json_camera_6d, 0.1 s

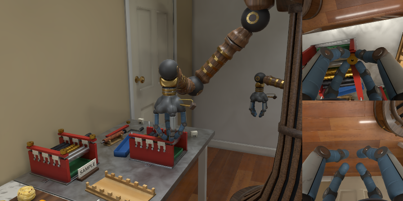R 820 106 1958, 4 97 24, -96 10 -25, 31, tips 0 -25 178, 26 0 179, 0 26 178, -26 0 179. L 81 149 1090, 4 97 23, 13 22 -97, 24, tips 0 22 180, 22 1 179, 1 -22 180, -22 1 179. Base. Camera 1309, -3 -97 -23
{"right": {"position": [0.820, 0.106, 1.958], "rotation": [0.265, 0.218, -0.939, -0.963, 0.099, -0.249], "gripper": 0.031, "thumb": [0.000, -0.025, 0.178], "index": [0.026, 0.000, 0.179], "middle": [0.000, 0.026, 0.178], "ring": [-0.026, 0.000, 0.179]}, "left": {"position": [0.081, 0.149, 1.090], "rotation": [0.991, -0.066, 0.120, 0.132, 0.222, -0.966], "gripper": 0.024, "thumb": [0.000, 0.022, 0.180], "index": [0.022, 0.001, 0.179], "middle": [0.001, -0.022, 0.180], "ring": [-0.022, 0.001, 0.179]}, "base": [0.000, 0.000, 0.000]}

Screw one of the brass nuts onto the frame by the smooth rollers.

{"right": {"position": [0.820, 0.106, 1.958], "rotation": [0.265, 0.218, -0.939, -0.963, 0.099, -0.249], "gripper": 0.031, "thumb": [0.000, -0.026, 0.178], "index": [0.027, 0.000, 0.179], "middle": [0.000, 0.025, 0.178], "ring": [-0.026, 0.000, 0.179]}, "left": {"position": [0.081, 0.149, 1.090], "rotation": [0.990, -0.066, 0.121, 0.132, 0.222, -0.966], "gripper": 0.035, "thumb": [0.000, 0.030, 0.179], "index": [0.029, 0.001, 0.178], "middle": [0.001, -0.029, 0.179], "ring": [-0.029, 0.000, 0.178]}, "base": [0.000, 0.000, 0.000]}
